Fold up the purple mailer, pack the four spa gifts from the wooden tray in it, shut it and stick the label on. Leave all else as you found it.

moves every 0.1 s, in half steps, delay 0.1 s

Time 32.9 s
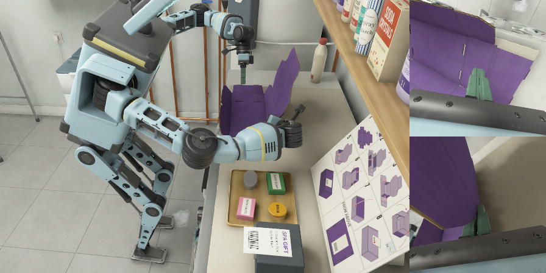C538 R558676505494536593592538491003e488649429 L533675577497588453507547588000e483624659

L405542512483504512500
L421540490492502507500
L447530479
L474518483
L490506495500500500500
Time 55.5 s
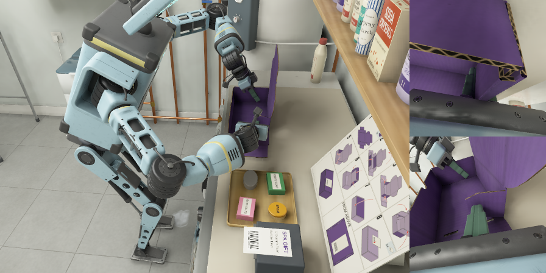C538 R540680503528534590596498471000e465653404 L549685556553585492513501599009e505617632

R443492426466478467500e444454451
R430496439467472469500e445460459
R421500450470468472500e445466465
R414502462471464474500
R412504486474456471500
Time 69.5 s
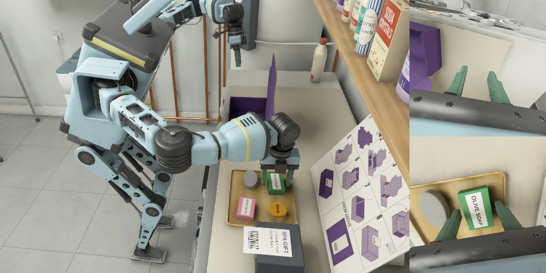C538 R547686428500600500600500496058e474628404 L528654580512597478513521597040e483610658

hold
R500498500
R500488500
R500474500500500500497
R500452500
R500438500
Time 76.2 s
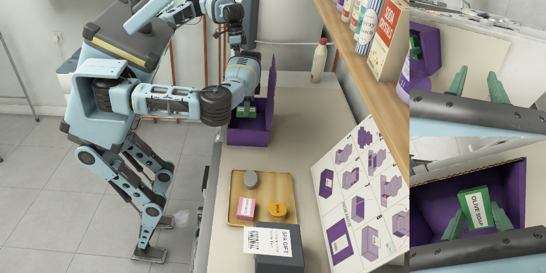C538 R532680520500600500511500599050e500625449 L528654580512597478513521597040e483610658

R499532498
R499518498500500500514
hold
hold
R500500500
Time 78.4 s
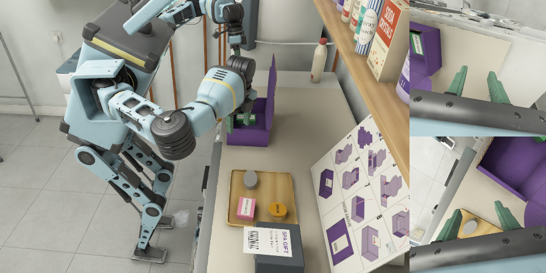C538 R520658463500600501581500559064e474617405 L528654580512597478513521597040e483610658

R497506381500550500503
R504508381500550500500
R506510381500550500500e439500467
R508510382500550500500
R509510384500550500500
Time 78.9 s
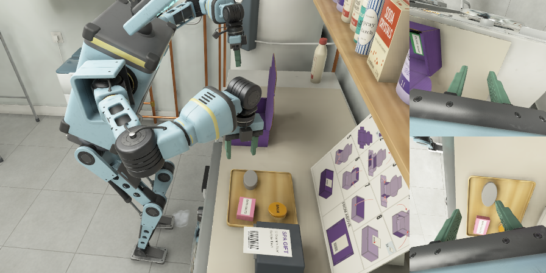C538 R520661431500600501599500515067e455619392 L528654580512597478513521597040e483611658

R509520386498550501500
R507530393498546501500
R505538423498528501500
R503542457
R503528482499500498500
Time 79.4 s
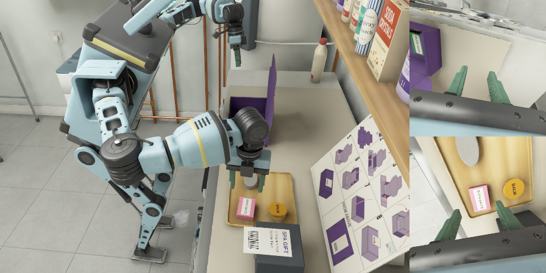C538 R522668405499600500598501479067e447622388 L528654580512597478513521597040e483611658

R501510496
hold
hold
R502524499
R502548499
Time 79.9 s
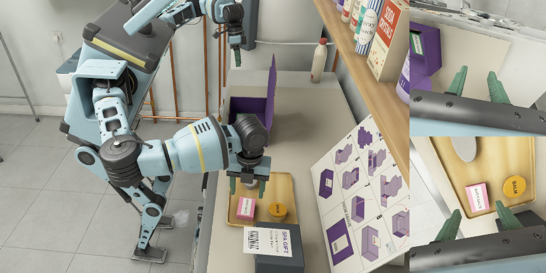C538 R522671404500600500598500479067e446623388 L528654580512597478513521597040e483611658

R502560499500502500500
R502556499
R500544500e500502500
R500528500
R500514500
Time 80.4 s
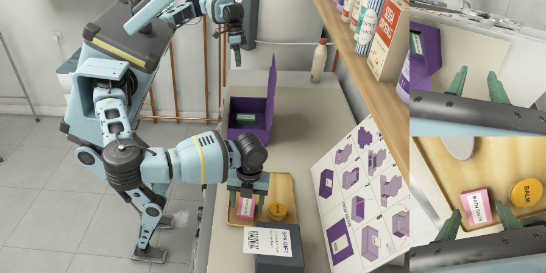C538 R522685403500600500598500479067e446626388 L528654580512597478513521597040e483611658

hold
R500502500
R500500500500500500478
hold
hold
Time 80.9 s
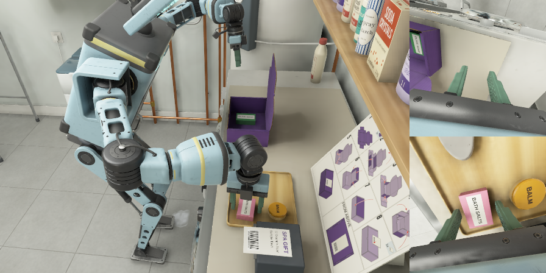C538 R522686403500600500598500479059e446626388 L528654580512597478513521597040e483611658

hold
R500498500
R500488500
R500474500
R500452500
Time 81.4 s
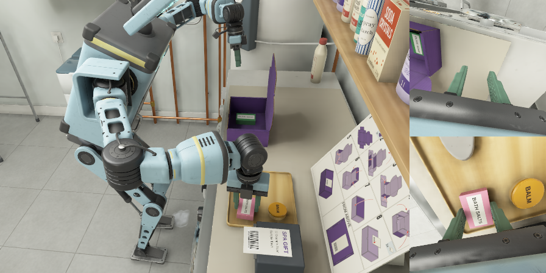C538 R522684403500600500598500479047e446626388 L528654580512597478513521597040e483611658

R500438500
R500456500
hold
R500500500
hold
R499498504
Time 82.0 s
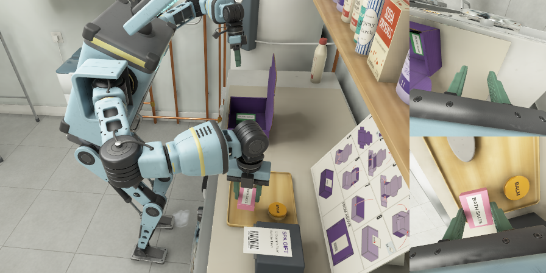C538 R522675403500600500598500479047e446623388 L528654580512597478513521597040e483611658

R497492524
R496484547500494500500
R495476575500474500500
R492468599500452500500
R491464608500440500500
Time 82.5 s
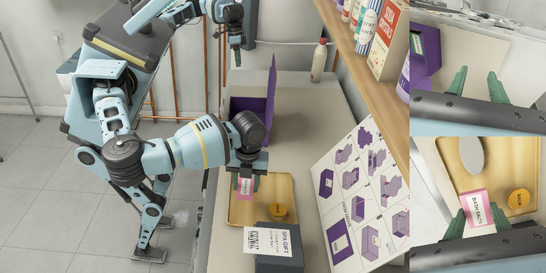C538 R521672413500600500599500487047e448623389 L528654580512597478513521597040e483611658

R491464608500438500500
R493466607500440500500e550482524
R493468607501440502500e553480527
R497470608501440502500
R502474611500440500500
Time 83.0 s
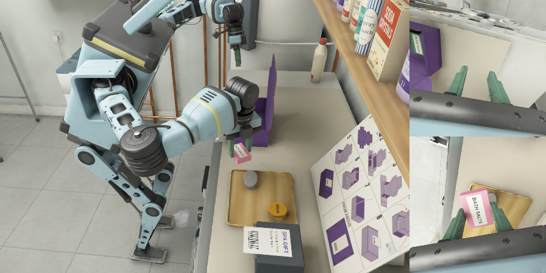C538 R519662442500600500591500542047e459619394 L528654580512597478513521597040e483610658

R511482612500440500500
R521490611500440500500
R527498609500442500500e575494568
R531502608502442499500e571492576
R532506607502440499500e566496582
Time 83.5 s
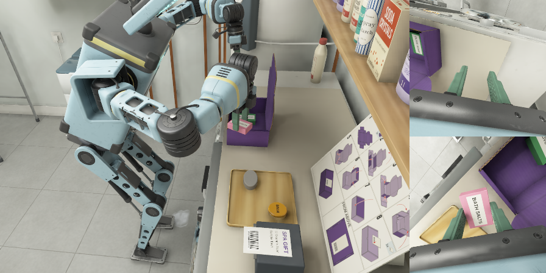C538 R522658473500600500554500584047e479617410 L528654580512597478513521597040e483611658

R532514605500442500500e561504585
R526544588500458500500e546520571
R520574567502474499500e532534555
R512592536501488497500
R504596511
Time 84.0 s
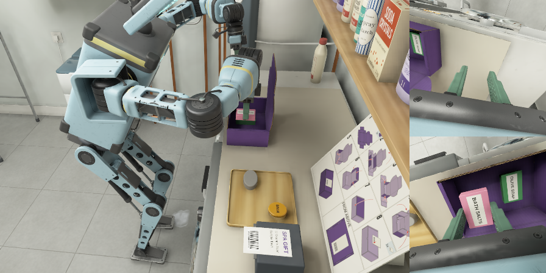C538 R530667498499600500512500599047e494620430 L528654580512597478513521597040e483610658

R500576500
R499554498
R499532498
R500516500500500500515
R502506499
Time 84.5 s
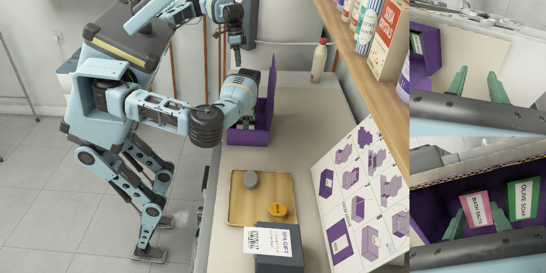C538 R530686500500600500511500599047e494630431 L528654580512597478513521597040e483611658

hold
hold
hold
hold
R496476499
R492450501500502500500
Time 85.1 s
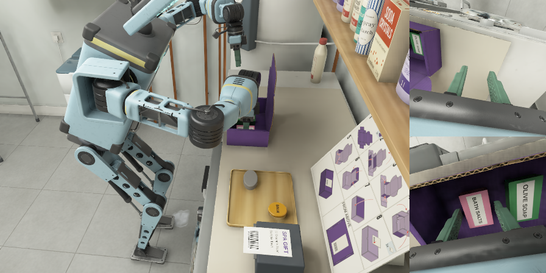C538 R530686500500600500511500599062e494630431 L528654580512597478513521597040e483611658

R487422500500506500500
R483406493500514500500
R480406471500536500500
R475422443501556502500
R476450418501566502500e458474436
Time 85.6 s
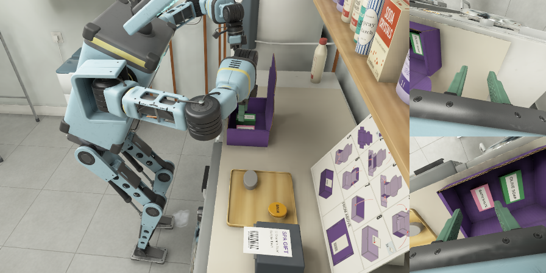C538 R526664495500600500530500595062e492621427 L528654580512597478513521597040e483611658

R478476400501566502500e443484422
R478492394500566500500
R480496393498566501500
R487500393499566503500
R495504392501566502500
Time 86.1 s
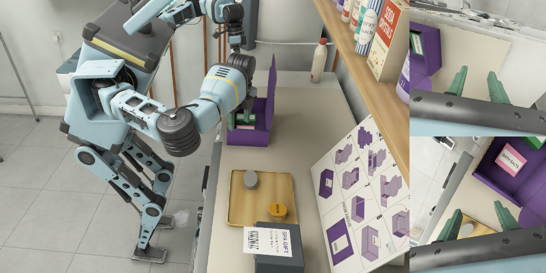C538 R520659468500600500580500559062e477617408 L528654580512597478513521597040e483610658

R508510394500566500500
R519518397500566500503
R529530402500566500500e463504476
R533540412498562501500e474508483
R525546440498540501500
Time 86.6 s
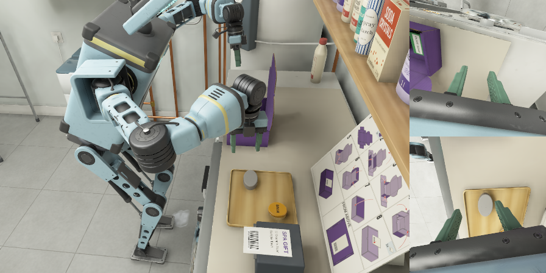C538 R525664440500600500600500501065e462620396 L528654580512597478513521597040e483610658

R511548469500518500500
R505528490
hold
hold
hold
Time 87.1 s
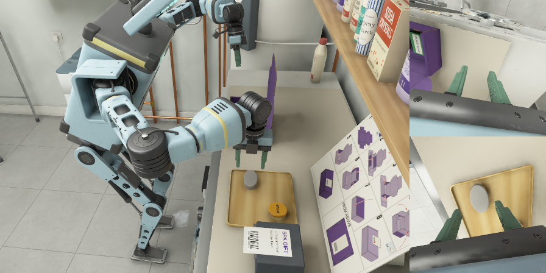C538 R527672434500600500599500487065e460623395 L528654580512597478513521597040e483611658

R504522499500498500500
R507546496500496500500
R505558496
R502558499
R500544500
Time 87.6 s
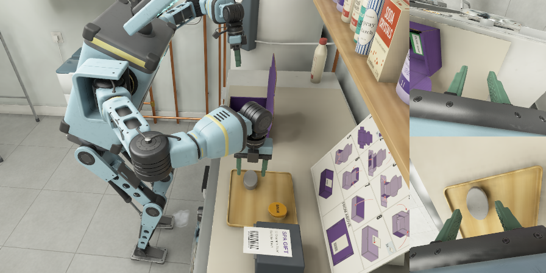C538 R528681433500600500599500489065e461626395 L528654580512597478513521597040e483611658

R500528500
R500516500
hold
R500502500
R500500500500500500478
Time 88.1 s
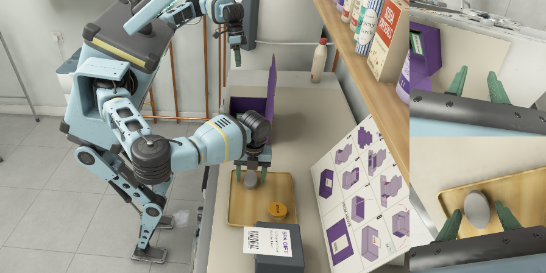C538 R528687433500600500599500489065e461628395 L528654580512597478513521597040e483611658

hold
hold
hold
R500498500
R500488500
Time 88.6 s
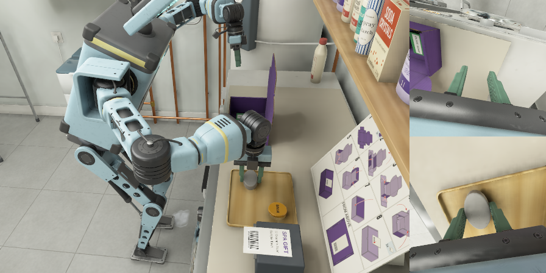C538 R528687433500600500599500489046e461628395 L528654580512597478513521597040e483611658

R498474501
R498452501
R500438500
R500456500
Re503488501
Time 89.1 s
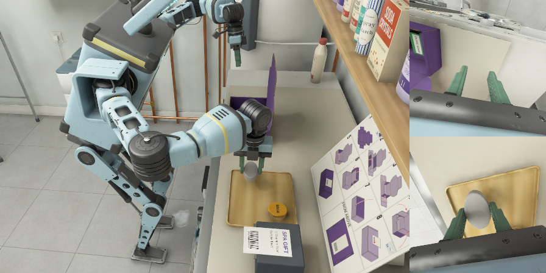C538 R528676433500600500599500489045e460625395 L528654580512597478513521597040e483611658

hold
hold
hold
hold
R493486517500498500500
R483470539500492500500
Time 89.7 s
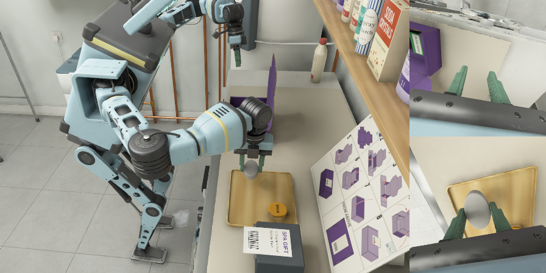C538 R528676433500600500599500489045e461624395 L528654580512597478513521597040e483611658

R472450564500472500500
R467440580500450500500
R469440592500438500500
R479450599500436500500
R496466606500436500500e561478547
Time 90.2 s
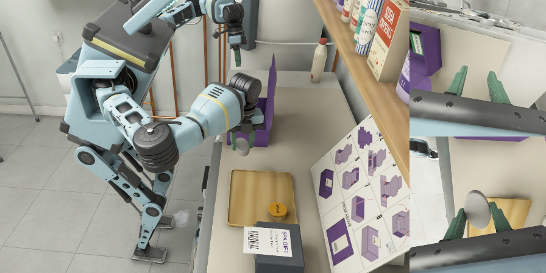C538 R521663451500600500598500522045e465620398 L528654580512597478513521597040e483611658

R508482611500438500500e570482560
R520494613500438500500e573488571
R525500612500438500500
R527502611500438500500
R525504612500438500500
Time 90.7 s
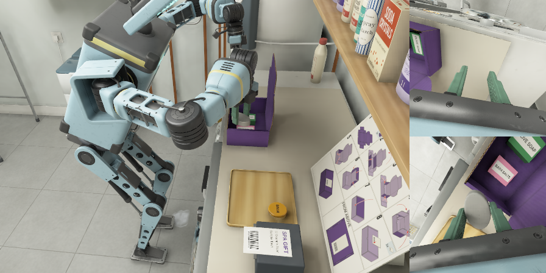C538 R524658481500600500568500573045e484616415 L528654580512597478513521597040e483610658

R528502613502438499500
R527506611502440499500
R525524603500450500500
R521546592499462498500
R515574560501480497500
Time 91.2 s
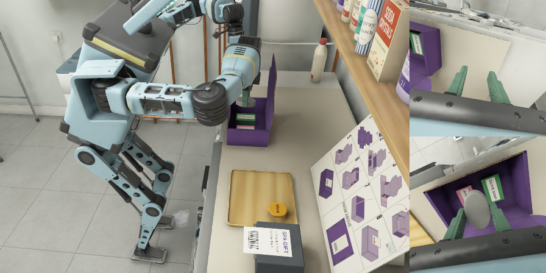C538 R530661511499600500520500598045e498617441 L528654580512597478513521597040e483610658

R509588529
R502578508 L499500498
R500554500
R500532500500500500500
R502516499500500500515
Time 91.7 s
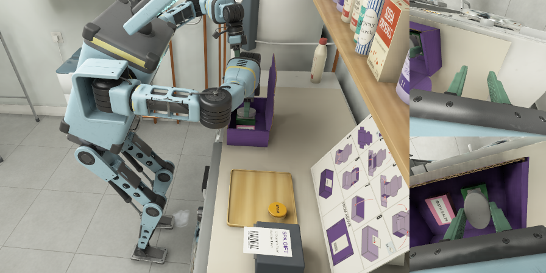C538 R532679520500600500511500599045e500627449 L528654580512597478513521597040e483610658

R500508500
R499502498
hold
hold
hold
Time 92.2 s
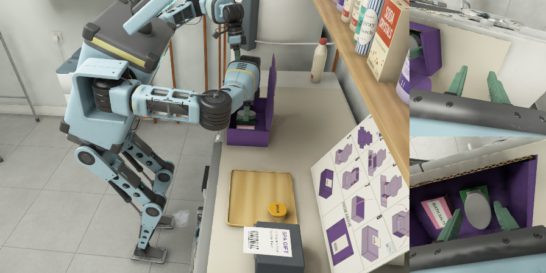C538 R532682520500600500511500599060e500628449 L528654580512597478513521597040e483610658

R496474499
R489446499e501464496
R482418489
R476404470
R475420436
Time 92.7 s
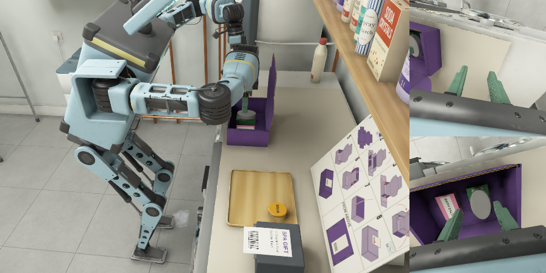C538 R530668518500600500511500599060e500622447 L528654580512597478513521597040e483611658

R476452405
R478478385
R479492383501500502503
R478498381
R478498381
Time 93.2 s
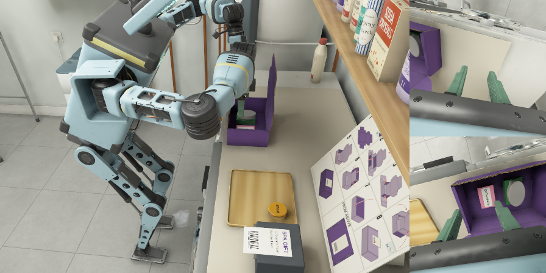C538 R524659490500600501511499599063e491617425 L528654580512597478513521597040e483611658

R480498380e428502414
R485500381498500501503e427500425
R496500382e429502435
R508502382e435502447
R525506383500500500500
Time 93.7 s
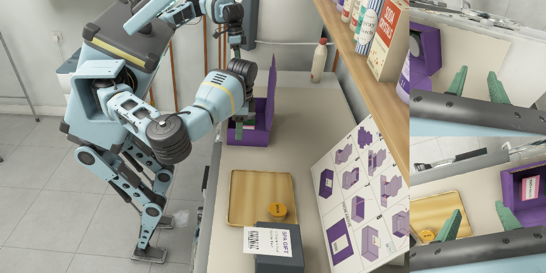C538 R520659458500600500511500599066e472619402 L528654580512597478513521597040e483611658

R537508387499500498503
R546510389
R550508389
R551508391
R552510393
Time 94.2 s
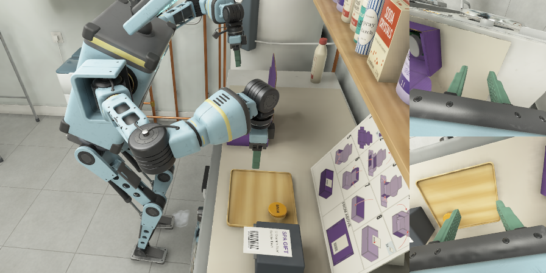C538 R532661427500600501511500599069e462620396 L528654580512597478513521597040e483610658

R552518395
R548528401
R536538428
R521544462
R510530486
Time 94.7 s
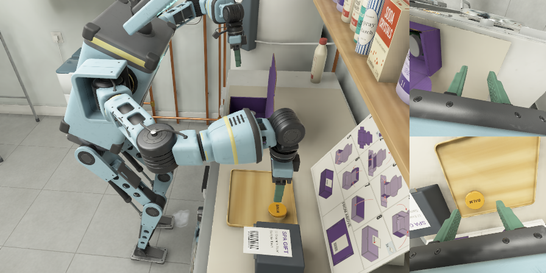C538 R543668403499600501511499599069e466622398 L528654580512597478513521597040e483610658

hold
hold
hold
R503524497
R506546494
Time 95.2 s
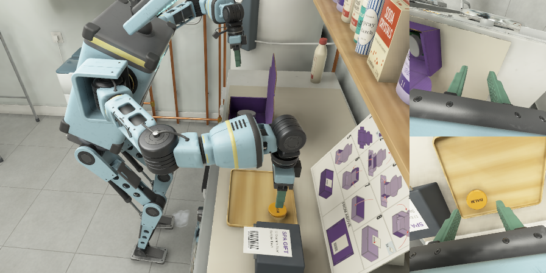C538 R544671402500600500511500599069e467623399 L528654580512597478513521597040e483610658

R506558494
R504556499e498512501
R500544500e500512500
R500528500e498510501
R500516500
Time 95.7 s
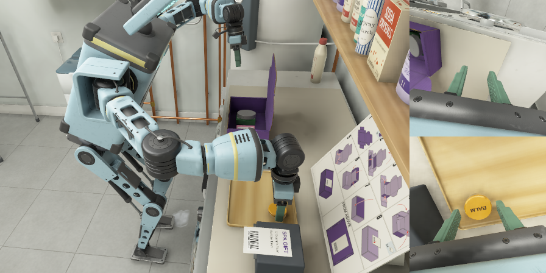C538 R544684401500600500511500599069e467628399 L528654580512597478513521597040e483611658

R500508500
hold
hold
R500500500500500500480
hold
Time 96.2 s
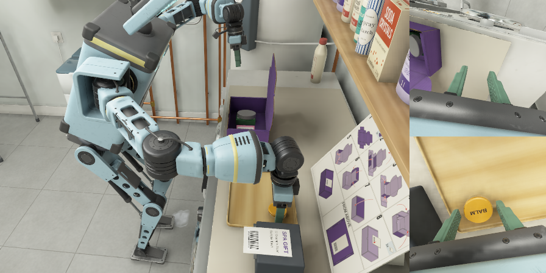C538 R544686401500600500511500599069e467629399 L528654580512597478513521597040e483610658

hold
hold
R500498500
R500488500
R500474500
R500450500
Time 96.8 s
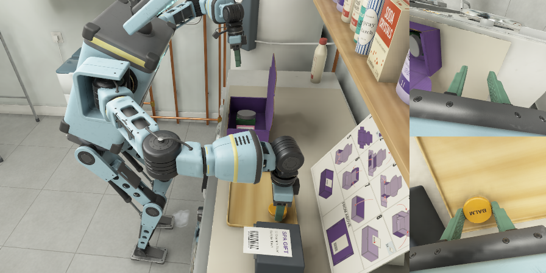C538 R544685401500600500511500599053e467628399 L528654580512597478513521597040e483610658

R498436501
R498456501
R500486500
hold
hold
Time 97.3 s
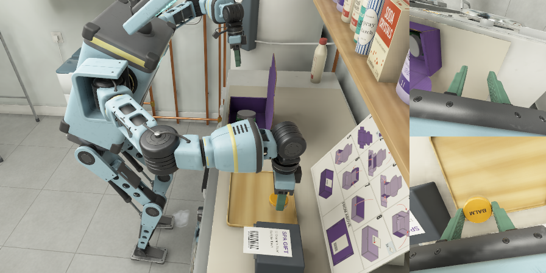C538 R544675401500600500511500599053e467624399 L528654580512597478513521597040e483610658

R490492522
R477484547
R464476572
R455472590
R452470599
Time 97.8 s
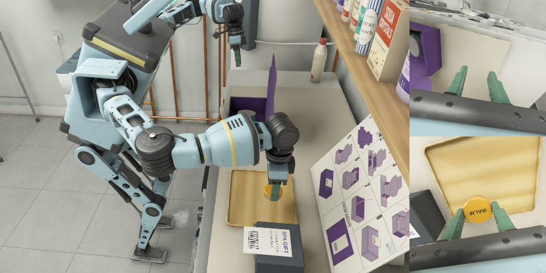C538 R540672410500600500511500599053e464624397 L528654580512597478513521597040e483610658

R451468602
R451468602e503486501
R451470602e508484504
R453472603
R458472606
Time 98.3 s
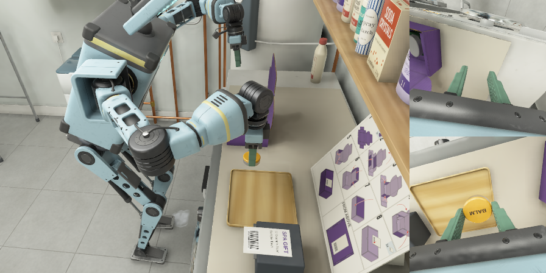C538 R527663437501600500511500599053e462621396 L528654580512597478513521597040e483611658

R472476610501500502500
R488484613
R510492615e569486558
R524498612
R530502612
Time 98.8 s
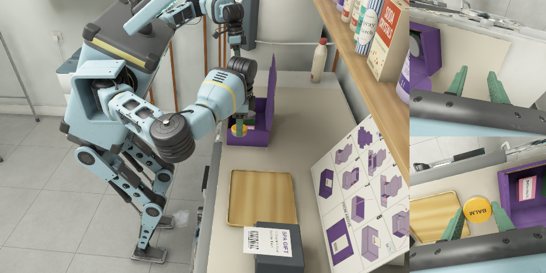C538 R521658467500600500511500599053e476618406 L528654580512597478513521597040e483611658

R531508610
R531522603
R528544592
R518570563
R510588530
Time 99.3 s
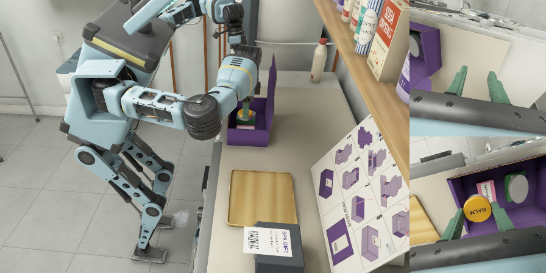C538 R529663495500600500511500599053e493620428 L528654580512597478513521597040e483610658

R505576509
R501554502
R500530500
R499518498500500500514
hold
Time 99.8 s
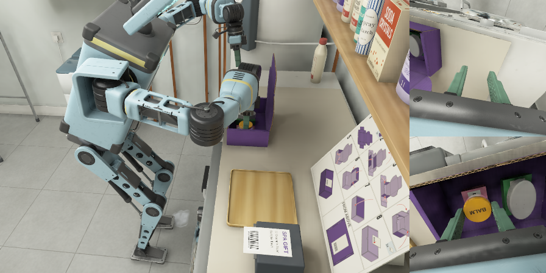C538 R530680500500600500511500599053e494629431 L528654580512597478513521597040e483610658

hold
hold
hold
hold
R496482501
R494462500e502474499
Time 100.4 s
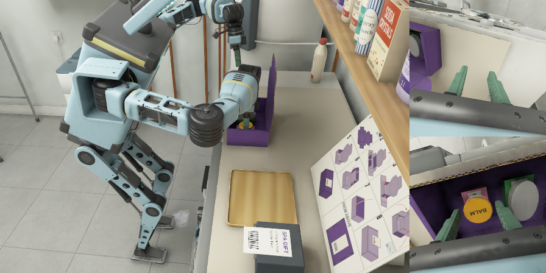C538 R530681500500600500511500599067e494629431 L528654580512597478513521597040e483610658

R489438499e501462497
R484424495503504501497e498460492
R479422481514518510500
R476430466526532521491
R477446449531540526500
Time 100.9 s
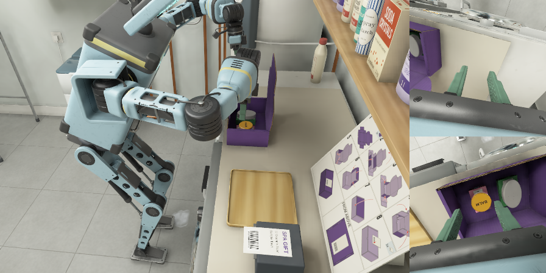C538 R526663497496600507520494598057e492621427 L528654580512597478513521597040e483611658

R479464435534542527491
R481476428534542529500
R484484425534544529490 L501500497500500500489
R486486425534544527500 L503500482502500499500
R488486424536544526491 L504502461505500496484
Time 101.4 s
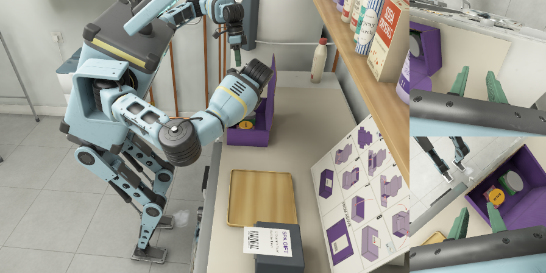C538 R521655479481589543560476576036e477625408 L528654580512597478513521597029e483611658

R492486423536544526500e421514444 L505502437508498493500e550478452
R499486425534544527491e429508456 L508502420510498493490e559472435
R522486430534544527500e449510472 L510502413510498493500e560472420
R546490441534542527491 L510504413510498493494e559476416
R567490461536542526500 L510502413510498491500e553478411
